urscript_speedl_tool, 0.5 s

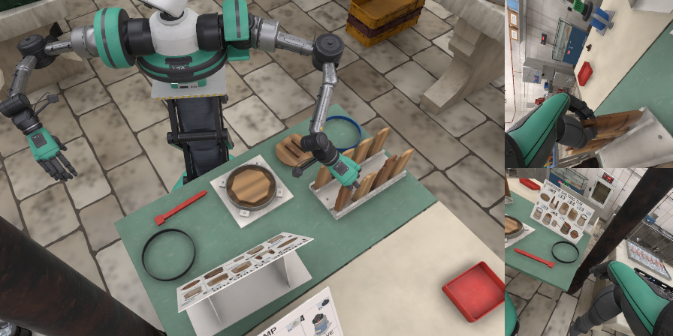R -628 987 680, 15 99 8, 48 0 -88, 96, tips 15 -12 123, 21 106 124, 4 106 125, -13 107 122, -28 104 102. L 277 1067 634, 37 87 33, -62 -3 78, 6, tips 16 -36 124, 24 -58 125, 6 -57 125, -10 -42 56, -21 -41 52. Base. Camera 1287, -3 84 54, 100 3 0

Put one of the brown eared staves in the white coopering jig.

speedl(in_tool([0.000, 0.000, 0.000, 0.00, 0.00, 0.00]), a=5) # right
rq_move(0) # right
set_thumb([0.000, 0.000, 0.000]) # right
set_index([0.000, 0.000, 0.000]) # right
set_middle([0.000, 0.000, 0.000]) # right
set_ring([0.000, 0.000, 0.000]) # right
set_little([0.000, 0.000, 0.000]) # right
speedl(in_tool([0.105, 0.165, -0.110, -0.41, 0.02, -0.71]), a=5) # left
rq_move(255) # left
set_thumb([-0.001, -0.004, -0.002]) # left
set_index([0.000, 0.003, 0.000]) # left
set_middle([0.000, 0.000, 0.000]) # left
set_ring([0.000, 0.000, 0.000]) # left
set_little([-0.001, -0.003, -0.002]) # left
set_base([0.000, 0.000, 0.000])
